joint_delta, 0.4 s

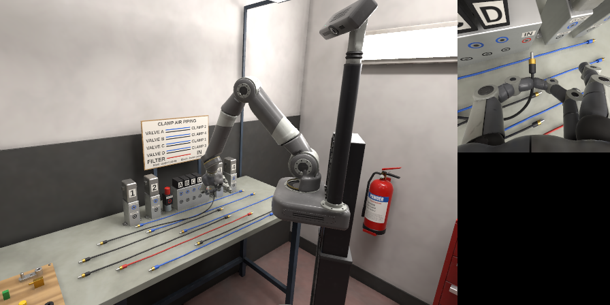R joints 1 35 -8 122 -77 30 -170, 543 -200 100, 15 -50 -85, -78 -59 21, 0, tips 0 -13 159, 30 94 176, 0 7 163, -30 94 176. Torso joints 882. Base. Camera 47 1106 720, 29 -92 -27, -95 -30 2

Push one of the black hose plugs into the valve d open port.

R445548459508319425607500t500522483i500500500m500464468r500501500
